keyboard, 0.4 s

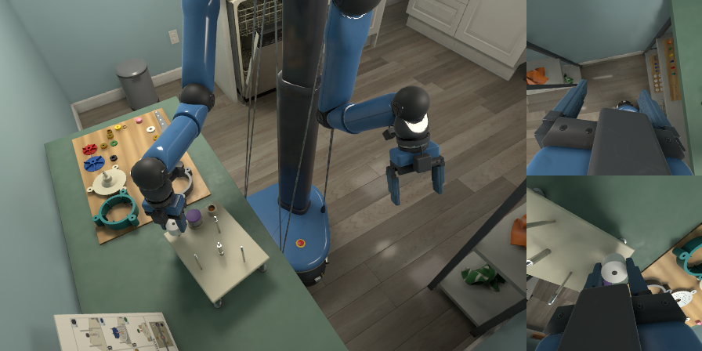R -277 791 476, 0 100 0, -98 0 18, 42. L 344 663 474, 22 88 -42, -97 15 -19, 94. Base. Camera 930, -3 78 63, 100 4 0

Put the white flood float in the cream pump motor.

R> f9 x10
